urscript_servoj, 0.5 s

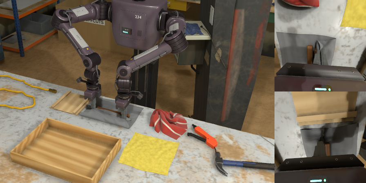R joints 96 22 -124 97 -58 2 75, 450 -97 40, -1 0 -100, -100 1 1, 0. L joints 95 20 -123 94 -59 3 72, 462 93 40, -1 1 -100, 100 0 -1, 2. Torso joints 759. Base. Camera 1833 669 1114, -80 -29 -53, -37 93 3
servoj([1.6761, 0.3754, -2.1724, 1.6929, -1.0057, 0.0316, 1.3020]) # right
rq_move(255) # right
servoj([1.6542, 0.3572, -2.1450, 1.6328, -1.0297, 0.0461, 1.2613]) # left
rq_move(249) # left
set_torso([0.759])
set_base([0.000, 0.000, 0.0000])

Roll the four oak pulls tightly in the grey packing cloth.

servoj([1.7338, 0.3790, -2.1375, 1.6621, -1.0590, 0.1059, 1.2724]) # right
servoj([1.7111, 0.3654, -2.1092, 1.6237, -1.0843, 0.1062, 1.2447]) # left
rq_move(246) # left
set_base([0.000, 0.000, 0.0002])
